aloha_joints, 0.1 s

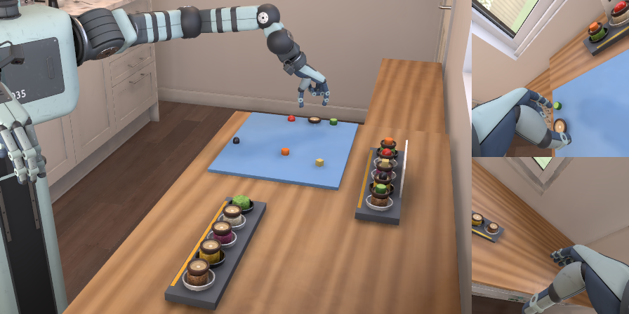R joints 151 43 51 109 64 -9 -28, 510 -234 285, 0 0 -100, 100 0 0, 81, tips 13 -10 103, 18 89 104, 3 90 105, -11 90 102. L joints 128 98 62 77 64 26 -65, 373 690 85, 0 0 -100, -59 -81 0, 36, tips 12 -6 104, 12 -73 105, 5 -36 62, -8 -34 55. Torso joints 753. Base. Camera 1221 -558 639, -61 66 -43, 74 67 0
[2.227, 1.710, 1.080, 1.345, 1.120, 0.448, -1.138, 0.44, 0.012, -0.006, 0.104, 0.012, -0.073, 0.105, 0.005, -0.036, 0.062, -0.008, -0.034, 0.055, 2.628, 0.750, 0.891, 1.903, 1.109, -0.159, -0.484, 1.00, 0.013, -0.010, 0.103, 0.018, 0.089, 0.104, 0.003, 0.090, 0.105, -0.011, 0.090, 0.102, 0.753, 0.000, 0.000, 0.000]

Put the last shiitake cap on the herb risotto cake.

[2.196, 1.684, 1.024, 1.232, 1.032, 0.417, -1.144, 0.45, 0.012, -0.006, 0.105, 0.012, -0.073, 0.105, 0.005, -0.036, 0.062, -0.008, -0.034, 0.054, 2.627, 0.751, 0.891, 1.902, 1.109, -0.159, -0.485, 1.00, 0.013, -0.010, 0.103, 0.018, 0.089, 0.104, 0.003, 0.090, 0.105, -0.011, 0.090, 0.102, 0.753, 0.000, 0.000, 0.000]
